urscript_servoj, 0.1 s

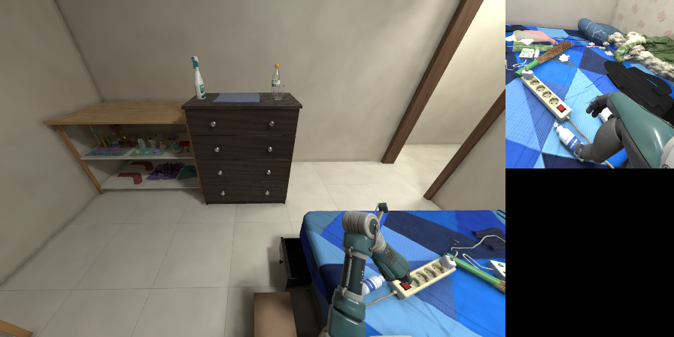R joints 11 8 38 112 -48 -115 99, 297 -519 193, 17 -34 -93, -91 -41 -1, 59, tips 15 10 125, 23 84 126, 6 84 126, -10 41 66, -21 39 60. Torso joints 488. Base. Head -15 34. Camera 137 -26 768, 80 -21 -56, -26 -97 0
servoj([0.1995, 0.1368, 0.6607, 1.9467, -0.8448, -2.0130, 1.7326])
rq_move(99)
set_thumb([0.015, 0.010, 0.125])
set_index([0.023, 0.084, 0.126])
set_middle([0.006, 0.084, 0.126])
set_ring([-0.010, 0.041, 0.066])
set_little([-0.021, 0.039, 0.060])
set_torso([0.488])
set_base([0.000, 0.000, 0.0000])
set_head([-0.2619, 0.5930])

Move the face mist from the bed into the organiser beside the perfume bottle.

servoj([0.4324, 0.1123, 0.8427, 1.7063, -1.0179, -2.0187, 1.5978])
rq_move(96)
set_middle([0.006, 0.085, 0.126])
set_base([0.000, 0.000, 0.0004])
